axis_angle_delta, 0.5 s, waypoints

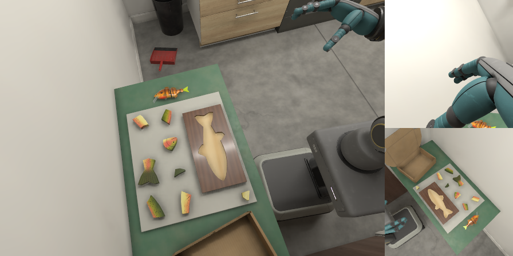R 318 -192 516, 95 27 -15, 28 -96 7, 81, tips 13 -10 103, 18 89 104, 3 90 105. Base. Camera 590 115 838, 0 -40 -92, -98 16 -7

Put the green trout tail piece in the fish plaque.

position: 0.6 0.0 -0.1; rotation: 0.03 1.00 0.05 0.2
base: 11.4 0.0 3.9
